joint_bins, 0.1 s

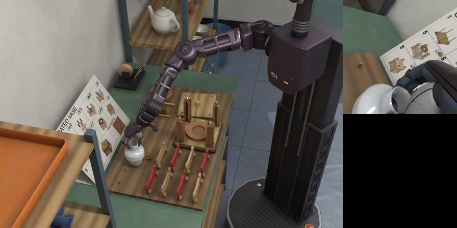R joints 81 36 -120 58 58 -35 76, 640 -302 137, 0 1 -100, 92 -39 0, 28, tips 12 19 104, 20 60 105, 5 61 105, -8 34 48, -18 35 43. Torso joints 825. Base. Camera 1247 857 1468, -43 -61 -67, -80 60 -4

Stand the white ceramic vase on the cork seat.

131 130 129 131 129 125 126 42 128 128 128 128 128 128 128 128 128 128 128 128 128 128 128 128 128 128 128
